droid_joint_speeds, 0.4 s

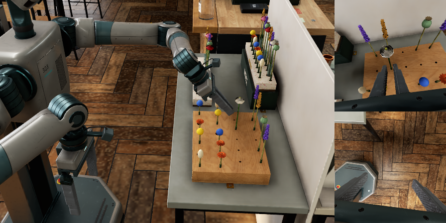R joints 103 83 -81 133 -74 104 -127, 378 -424 187, 0 0 -100, 0 -100 0, 128. L joints 83 23 -80 100 46 -91 78, 753 77 139, 64 6 -77, 9 -100 0, 17. Torso joints 584. Base. Camera 715 -1048 926, -14 80 -58, 99 16 -1

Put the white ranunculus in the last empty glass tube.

[0.00, 0.00, 0.00, 0.00, 0.00, 0.00, 0.00, 0.00, -0.08, -0.02, -0.03, -0.17, -0.08, 0.15, -0.08, 0.86, 0.000, 0.000, 0.000, 0.000]
